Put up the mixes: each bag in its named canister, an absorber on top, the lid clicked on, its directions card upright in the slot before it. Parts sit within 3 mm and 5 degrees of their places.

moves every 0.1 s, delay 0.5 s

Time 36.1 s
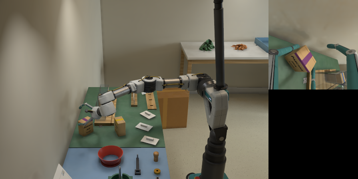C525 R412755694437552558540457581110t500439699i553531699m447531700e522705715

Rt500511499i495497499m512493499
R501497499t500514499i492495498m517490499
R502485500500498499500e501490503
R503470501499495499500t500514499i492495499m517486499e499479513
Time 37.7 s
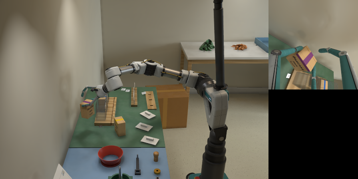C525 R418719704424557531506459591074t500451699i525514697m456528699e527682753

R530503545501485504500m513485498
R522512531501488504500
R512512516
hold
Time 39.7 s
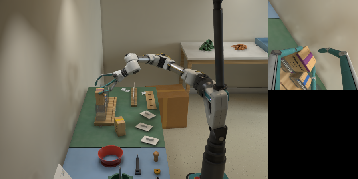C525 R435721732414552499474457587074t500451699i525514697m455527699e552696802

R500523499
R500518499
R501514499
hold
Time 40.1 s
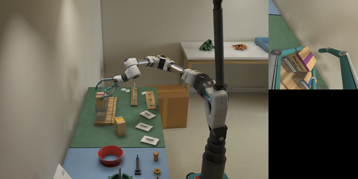C525 R435731732414552499474457587074t500451699i525514697m455527699e552698803

hold
Rm512486498
hold
hold
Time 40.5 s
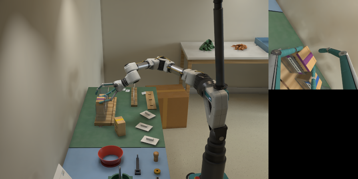C525 R435739732414552499474457587074t500451699i525514697m455527699e552701803

Rt500506500m506493500
R501497499t500499500m501500500
R500495499i501501500m499501500
R500494499t500499500i502501500m499501500
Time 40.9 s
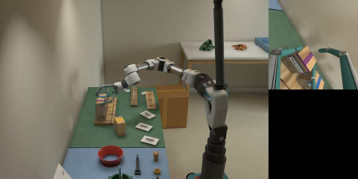C525 R435740732414552499474457587074t500451699i525514697m455527699e552701803

R500494499t500499500i503502500m499500500
R500496499t500493500i514508501m493503500
Rt500488500i523513502m489506500
R501497499t500491500i521512502m492504500
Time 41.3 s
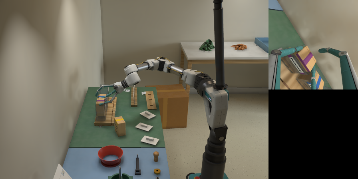C525 R434740732414552499474457587077t500449699i525514697m454528700e552701803

Rt500497500i513507501m497501500
Rt500501500i505503500m501499500
Rt500502500m503498500
Rt500501500m504498500
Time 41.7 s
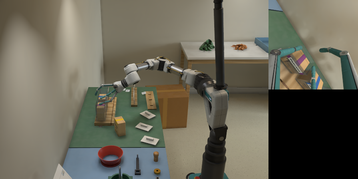C525 R434739732414552499474457587097t500442699i539523699m447531700e551701803

R502497499t500498500i503502500m500499500
R504487497501499500500t500497500m499501500
R508477494501498499500
R521473483501495498500
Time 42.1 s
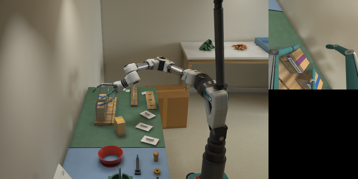C525 R434739732414552499474457587110t500439699i552530700m446531700e551701803

R535477472500492498500
R547486462500490498500
R553494458500489498500e507494504
R555502456501489497500
R554507455501489497500
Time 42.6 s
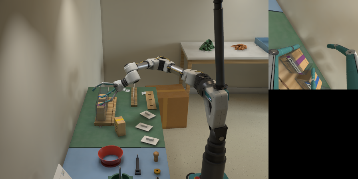C525 R436734731415552498472457586113t500437699i555532700m446532700e552699803

R554512455500489498500
R552516454500489498500
R549520456500489499500
R544523457500489499500
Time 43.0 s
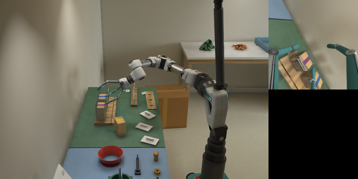C525 R449731720416554490463458583114t500437699i555532700m446532700e554697804

R533524464500490499500
R521523473500492500500e495507497
R511516484
hold
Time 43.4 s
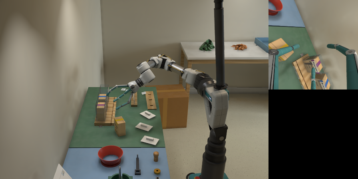C525 R466735705419556481453458577114t500437699i555532700m446532700e552697803

hold
hold
hold
hold
